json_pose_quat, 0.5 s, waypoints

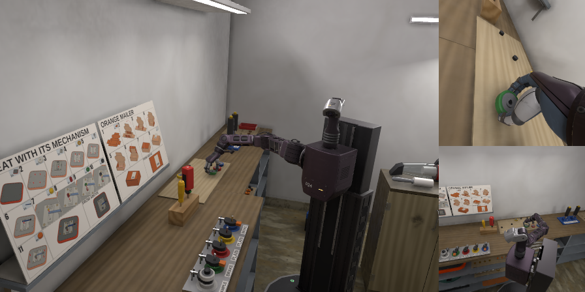R 152 -677 37, 0 0 -100, 100 -8 0, 42, tips 13 11 105, 20 65 105, 5 66 105, -8 34 53, -18 33 48. Base. Camera 1326 761 817, -61 -72 -32, -77 64 4
{"arm": {"position": [0.152, -0.677, 0.037], "rotation": [0.001, 0.734, 0.679, -0.001], "gripper": 0.042, "thumb": [0.013, 0.011, 0.105], "index": [0.020, 0.065, 0.105], "middle": [0.005, 0.066, 0.105], "ring": [-0.008, 0.034, 0.053], "little": [-0.018, 0.033, 0.048]}, "base": [0.000, 0.000, 0.000]}

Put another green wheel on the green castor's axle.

{"arm": {"position": [0.210, -0.602, 0.075], "rotation": [0.002, 0.734, 0.680, -0.001], "gripper": 0.028, "thumb": [0.014, 0.034, 0.100], "index": [0.019, 0.054, 0.103], "middle": [0.005, 0.053, 0.102], "ring": [-0.008, 0.034, 0.049], "little": [-0.017, 0.033, 0.045]}}
